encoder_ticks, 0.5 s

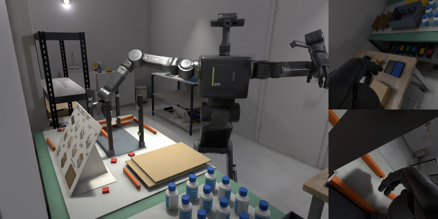R joints 49 108 -101 77 84 -73 110, -18 -740 89, -19 25 -95, -79 -62 0, 39, tips 15 20 124, 23 74 126, 6 74 126, -10 40 66, -21 39 59. L joints 92 95 -51 131 95 -92 37, 297 369 407, 0 0 -100, -100 0 0, 96, tips 15 12 123, 21 -106 124, 4 -106 125, -13 -107 122, -28 -104 102. Torso joints 387. Base. Camera 1367 -233 598, -95 -9 -30, -9 100 0
2606,3280,904,2928,3005,1215,3302,39,15,20,124,23,74,126,6,74,126,-10,40,66,-21,39,59,3095,3126,1472,3535,3128,1006,2466,96,15,12,123,21,-106,124,4,-106,125,-13,-107,122,-28,-104,102,387,0,0,2048

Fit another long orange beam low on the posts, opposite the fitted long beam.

2591,3195,820,2863,3047,1302,3326,22,15,28,124,23,63,126,6,63,125,-10,40,65,-21,39,59,3095,3127,1472,3536,3128,1007,2465,96,15,12,123,21,-106,124,4,-106,125,-13,-107,122,-28,-104,102,387,0,0,2048
